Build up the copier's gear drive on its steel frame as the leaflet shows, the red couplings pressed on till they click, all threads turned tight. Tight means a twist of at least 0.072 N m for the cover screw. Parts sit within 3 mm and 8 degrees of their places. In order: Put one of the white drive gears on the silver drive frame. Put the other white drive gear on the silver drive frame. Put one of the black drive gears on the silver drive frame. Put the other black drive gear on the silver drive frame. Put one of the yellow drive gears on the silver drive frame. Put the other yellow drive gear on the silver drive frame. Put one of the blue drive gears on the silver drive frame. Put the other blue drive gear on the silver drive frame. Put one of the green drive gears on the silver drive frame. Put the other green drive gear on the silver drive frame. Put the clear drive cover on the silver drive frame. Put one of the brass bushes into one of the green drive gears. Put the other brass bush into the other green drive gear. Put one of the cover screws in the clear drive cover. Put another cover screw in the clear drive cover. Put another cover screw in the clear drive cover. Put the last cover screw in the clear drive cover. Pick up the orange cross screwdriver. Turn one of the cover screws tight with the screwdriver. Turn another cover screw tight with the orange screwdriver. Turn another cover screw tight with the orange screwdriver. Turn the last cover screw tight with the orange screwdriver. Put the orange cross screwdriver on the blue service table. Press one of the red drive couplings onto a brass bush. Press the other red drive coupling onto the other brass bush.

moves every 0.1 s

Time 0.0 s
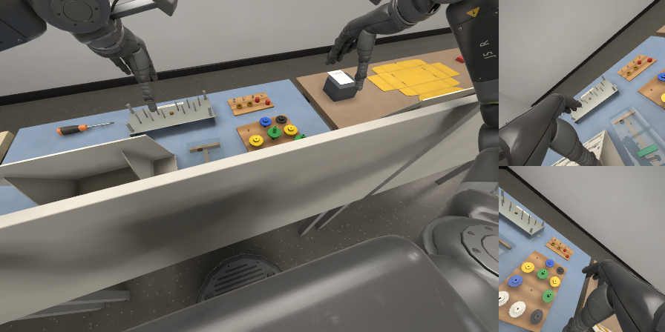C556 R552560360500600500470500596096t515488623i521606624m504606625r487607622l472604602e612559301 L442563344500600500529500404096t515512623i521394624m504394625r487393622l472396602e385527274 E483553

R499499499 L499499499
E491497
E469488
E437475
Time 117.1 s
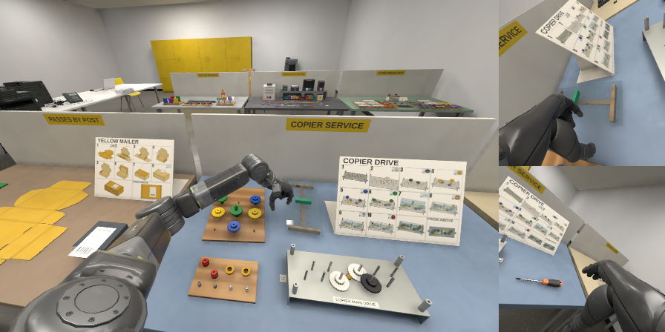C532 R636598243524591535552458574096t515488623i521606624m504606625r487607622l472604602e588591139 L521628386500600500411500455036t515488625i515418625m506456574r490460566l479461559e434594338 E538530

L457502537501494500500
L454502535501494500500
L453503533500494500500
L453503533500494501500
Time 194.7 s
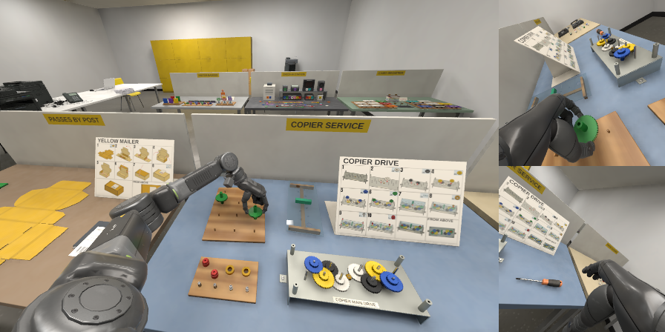C532 R636598243525591535552458574096t515488623i521606624m504606625r487607622l472604602e589590139 L501631379499599485400499501031t515485624i515423625m506455563r490458556l478458551e422589336 E538530

L547491472500508499500
L547492472500508499500
L547492472500508500500
L547492472500508500500
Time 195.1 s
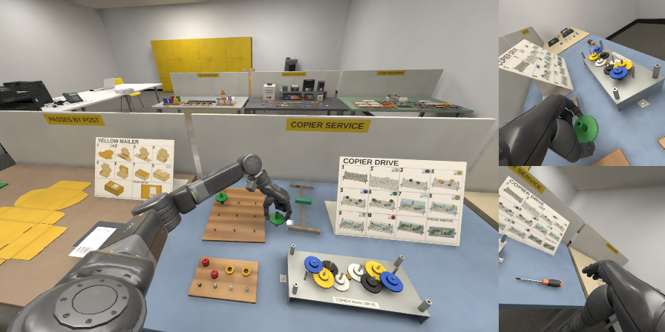C532 R636598243525591535552458574096t515488623i521606624m504606625r487607622l472604602e589590139 L520628367498599485401500513031t515485624i515423625m506455563r490458556l478458551e434592339 E538530

L547492472500508500500
L547492472500508500500
L546492473500508500500
L547491472500508499500e542497503
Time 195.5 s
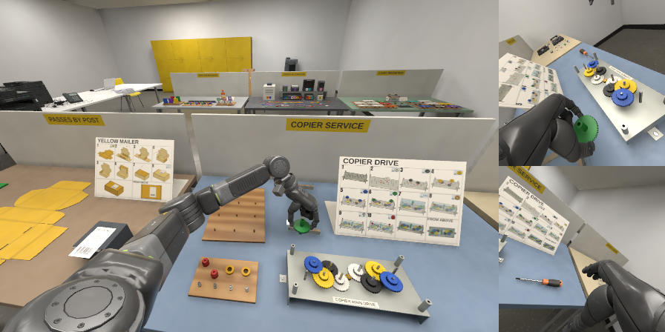C532 R636598243525591535552458574096t515488623i521606624m504606625r487607622l472604602e588590139 L539625356495599485403499524031t515485624i515423625m506455563r490458556l478458551e450593341 E538530

L546492472500508499500
L545492473500508499500
L545492472500508500500
L546491472500508500500
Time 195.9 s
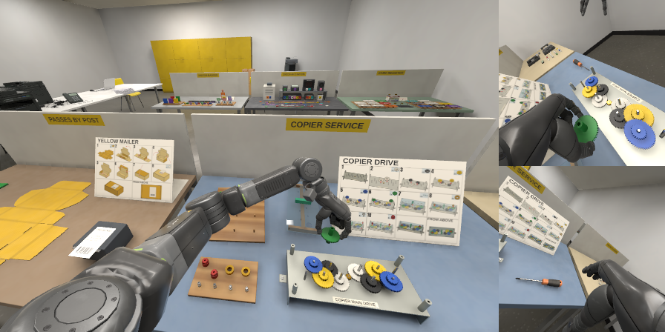C532 R636598243524591535552458574096t515488623i521606624m504606625r487607622l472604602e588590139 L558622344494599486406499535031t515485624i515423625m506455563r490458556l478458551e467591340 E538530

L547491472500508500500
L546492473500508499500
L545491472500508499500
L545491472500508499500
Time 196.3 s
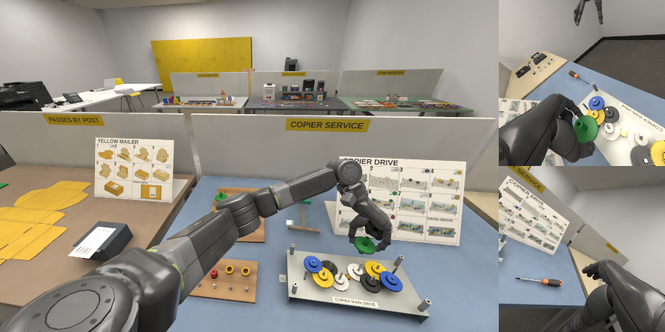C532 R636598243524591535552458574096t515488623i521606624m504606625r487607622l472604602e588590139 L577619333492599486411500546031t515485624i515423625m506455563r490458556l478458551e488587334 E538530

L543492473500508499500
L536495478500506499500
L525498484501504500500
L513501492501502500500
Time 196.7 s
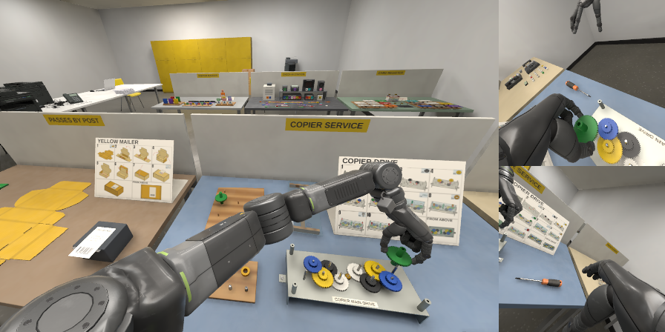C532 R636598244524591535552458574096t515488623i521606624m504606625r487607622l472604602e588590139 L592617324491599487416500554031t515485624i515423625m506455563r490458556l478458551e504581326 E538530

L504503497500501499500
L499503501
L498502500
hold
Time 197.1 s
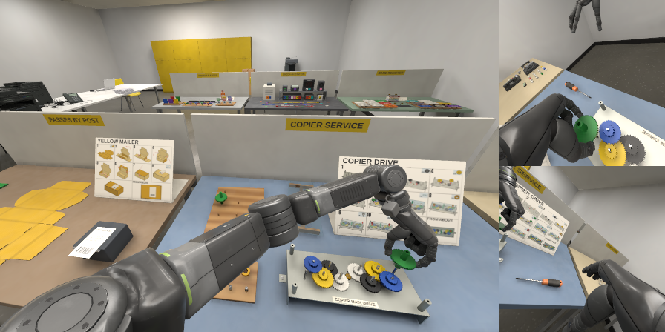C532 R636598244524591534552458574096t515488623i521606624m504606625r487607622l472604602e588590139 L593618323492599487416500555031t515485624i515423625m506455563r490458556l478458551e506581324 E538530

hold
hold
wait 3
L498498500
L497498500
